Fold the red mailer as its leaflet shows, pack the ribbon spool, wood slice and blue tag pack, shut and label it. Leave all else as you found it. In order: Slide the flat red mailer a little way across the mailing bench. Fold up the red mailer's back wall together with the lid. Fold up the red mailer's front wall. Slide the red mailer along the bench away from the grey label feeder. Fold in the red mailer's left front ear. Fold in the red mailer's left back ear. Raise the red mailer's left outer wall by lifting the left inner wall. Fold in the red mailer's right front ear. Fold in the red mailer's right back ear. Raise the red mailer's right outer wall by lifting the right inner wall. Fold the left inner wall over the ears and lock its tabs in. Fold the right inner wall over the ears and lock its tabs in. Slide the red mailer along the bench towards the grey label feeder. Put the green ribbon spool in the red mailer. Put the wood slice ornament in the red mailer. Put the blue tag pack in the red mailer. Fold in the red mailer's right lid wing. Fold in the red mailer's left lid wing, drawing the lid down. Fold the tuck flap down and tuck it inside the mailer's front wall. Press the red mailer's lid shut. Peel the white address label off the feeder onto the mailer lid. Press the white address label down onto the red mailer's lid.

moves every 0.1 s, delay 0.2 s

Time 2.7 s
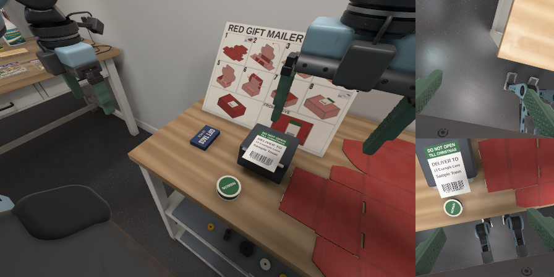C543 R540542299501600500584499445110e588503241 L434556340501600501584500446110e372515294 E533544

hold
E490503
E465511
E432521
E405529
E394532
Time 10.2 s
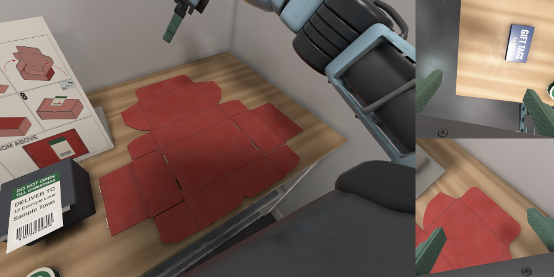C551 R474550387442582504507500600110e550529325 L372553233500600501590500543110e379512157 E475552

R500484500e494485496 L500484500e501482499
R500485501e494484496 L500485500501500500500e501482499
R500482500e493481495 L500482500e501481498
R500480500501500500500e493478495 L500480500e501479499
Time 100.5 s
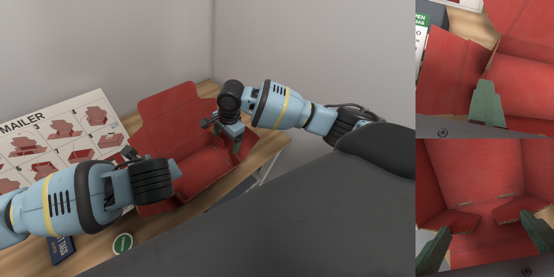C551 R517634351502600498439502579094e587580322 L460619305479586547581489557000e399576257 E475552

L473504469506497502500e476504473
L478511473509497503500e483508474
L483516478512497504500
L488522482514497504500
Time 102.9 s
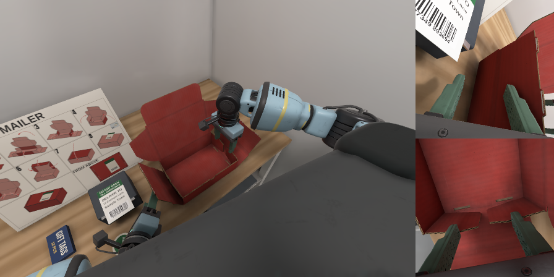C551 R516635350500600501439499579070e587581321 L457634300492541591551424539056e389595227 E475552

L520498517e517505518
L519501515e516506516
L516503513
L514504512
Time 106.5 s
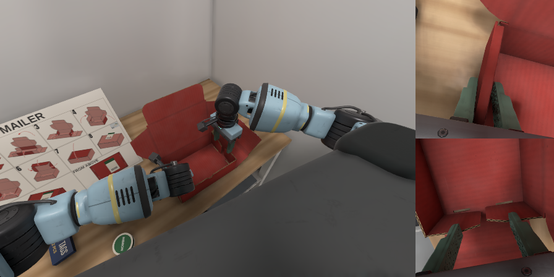C551 R515636350499600501439499579064e587582321 L465648321471586541580498560019e415584263 E475552

L496502499
L496502499498499501491
hold
L498502500499499501497
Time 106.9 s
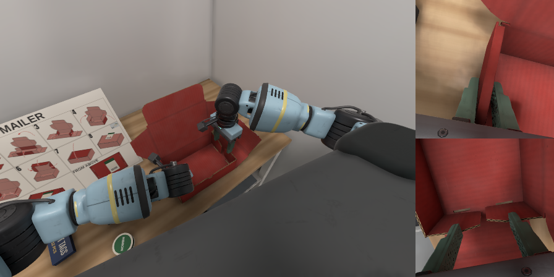C551 R515636350499600501439499579064e587582321 L464648321471586541580499560011e415583263 E475552

L499502500499499501500
hold
hold
R498509496
R496509494 L499503501
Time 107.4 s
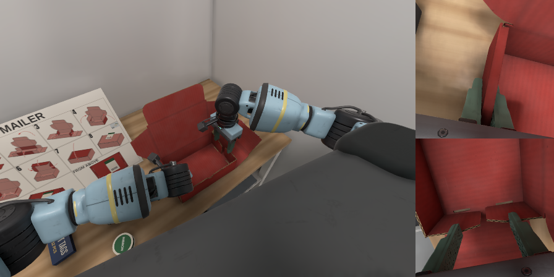C551 R515636350500600501439499579064e587582321 L464648321471587541580499560010e415583263 E475552

R496509494 L499508501
L500514501
L500520501
L499523501
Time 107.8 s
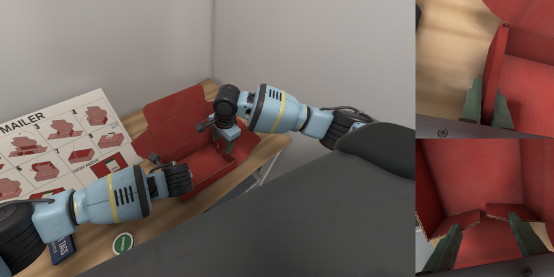C551 R513636349500600501439499579064e586582322 L464648321470586541580500560010e415584263 E475552

L499520501
L499518501
L499512501
L499508501
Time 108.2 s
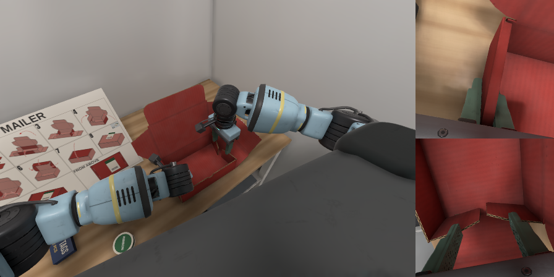C551 R513636350500600501439499579064e585582322 L465650322471587540580500560010e416585263 E475552

L499507502
hold
L499506502
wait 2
Re499510494
Re496520489
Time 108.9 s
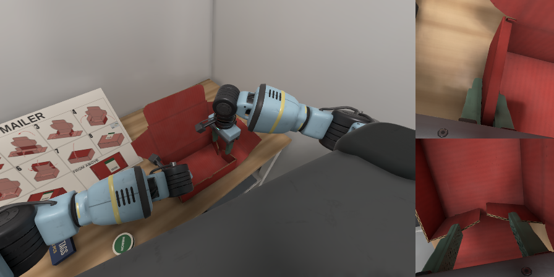C551 R513636349500600501439499579064e586582322 L465650321471587539580500560010e416585263 E475552

Re494524486
Re493524485
Re492524485
R501509499e491524484
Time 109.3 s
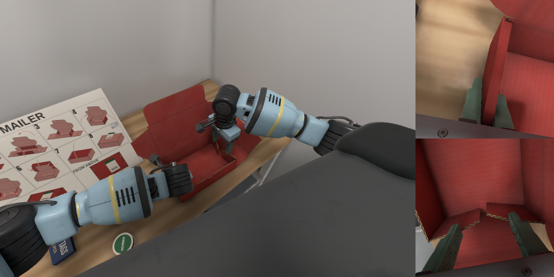C551 R513636349500600501439499579064e583590317 L465650321471587539580500560010e416585263 E475552

Re489523483
Re489521484
hold
hold
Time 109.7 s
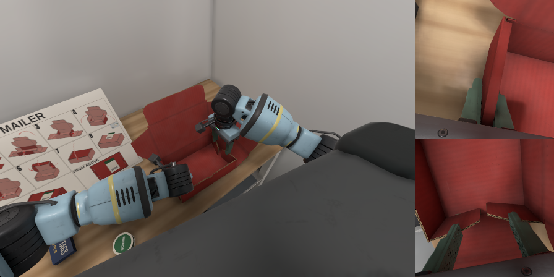C551 R513636349500600501438499579064e580597313 L464650321471587539580500560010e415585263 E475552

hold
R505492501499506500500e505494504
R509477504499512500500e511484511
R509473507500514503500e516481511
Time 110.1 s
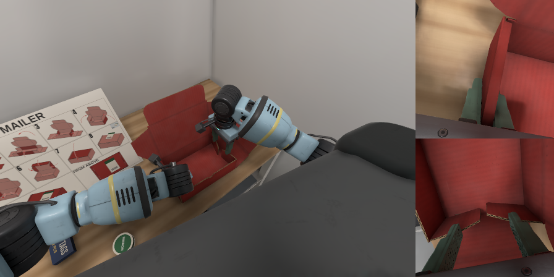C551 R514635349500600500441500581064e579599312 L465650321471587539580500560010e416585263 E475552

R508482507501515506460e519485505
R509490506501516507460e522489501
R510492506502517507460e523490499
R510493507502517508460e521494495
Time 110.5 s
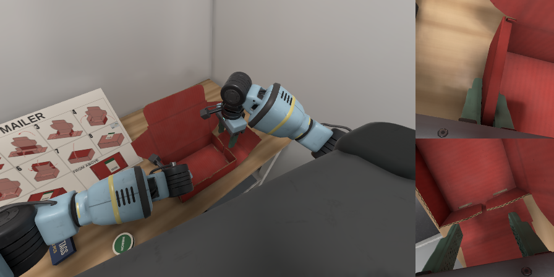C551 R518626351493600502461495592049e587592315 L464650321471587539580500560010e415585263 E475552

R510493508502516508465
R510495507502516508500
R511495507502517508500
R511495507502517507500
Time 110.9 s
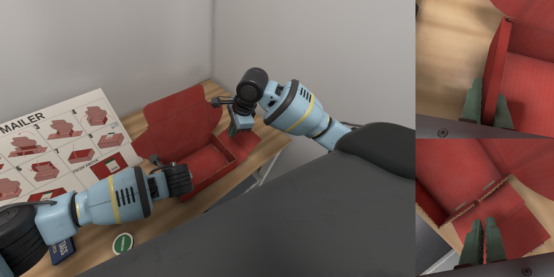C551 R522622354483598509486489598000e595591312 L464650321471587539580500560010e415585262 E475552

R511495507502516507500
R511496507501516508500
R511497507501516508500
R510497506500516508500
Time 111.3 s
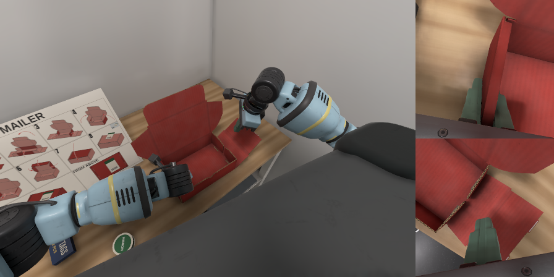C551 R527620356476596516509486599000e601591308 L465650321471587539580500560010e415585262 E475552

R509497506498516508500
R509498506498516508500
R509499505498516509500
R509499505498516509500
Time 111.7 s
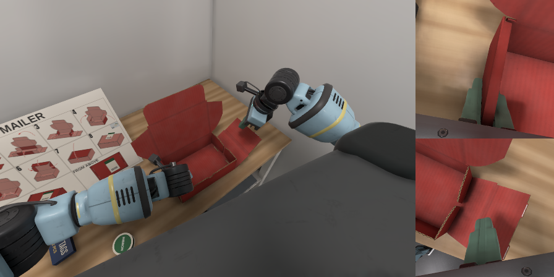C551 R531618359469592522534489593000e606591303 L464650321471587539580500560010e415585262 E475552

R509499505498516508500
R509500506498516508500
R510501506498516509500
R510501506498516509500
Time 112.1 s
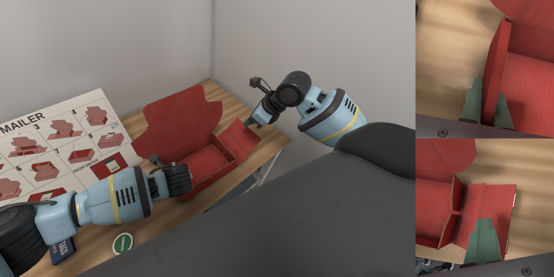C551 R535617361463589528556497583000e610592298 L464650321471587539580500560010e415585262 E475552

R509501505498516508500
R509502505498516508500
R510505506499515509500
R514511510503510510500
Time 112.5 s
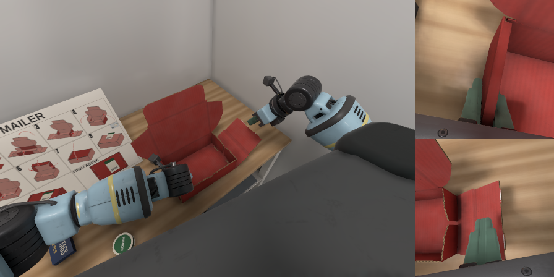C551 R539617363459584535574508566000e613595292 L464650321471587539580500560010e415585262 E475552

R518515512506506511500
R514511508505503507500
R506504504
hold
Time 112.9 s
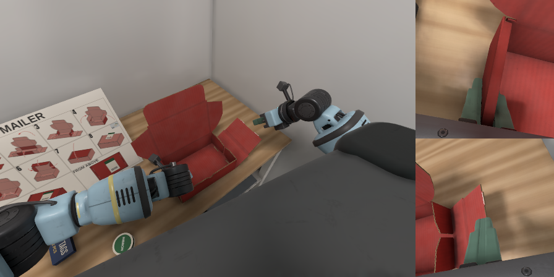C551 R546622367452575545581518556000e615599281 L464650321471587539580500560010e415585262 E475552

hold
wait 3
R499500500
hold
hold
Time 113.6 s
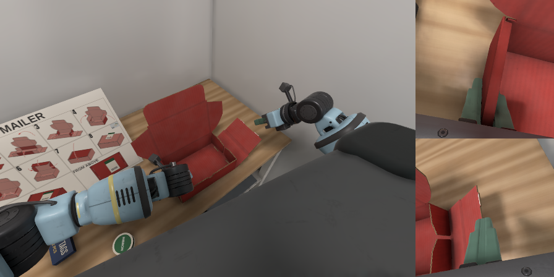C551 R546622367452575545581517556000e615599281 L464650321471587539580500560010e415585262 E475552

hold
R506513505503501506500
R511526508505502512500
R509534506503503514500
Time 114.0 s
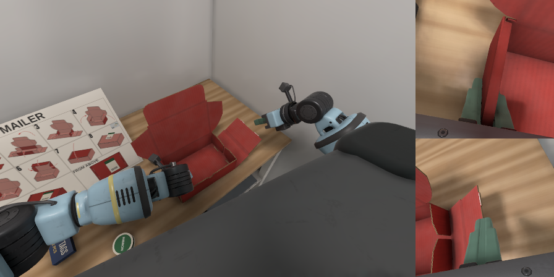C551 R546623367450573547580519556000e616600279 L465650321471587539580500560010e416585262 E475552

R503535502499503514500
R496530498497502513500
R493520496496501512500
R490512494493500513500
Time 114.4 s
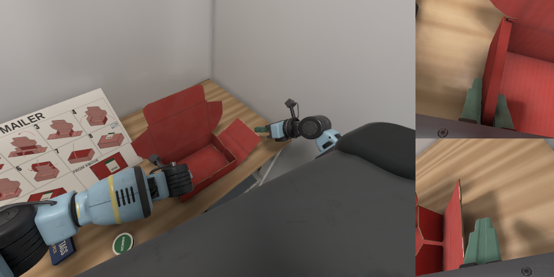C551 R548636368439562549577533554000e613605271 L464650321471587539580500560010e415585262 E475552

R489507493490500514500
R488504493489500514500
R489501493490500514500
R491497494491500513500
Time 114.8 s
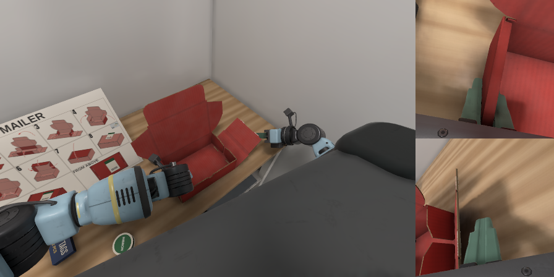C551 R544641365428554543569554548000e609609269 L464650321471587539580500560010e415585262 E475552

R494494496493500511500
R494492497493500510500
R494493497493500509520
R492492495
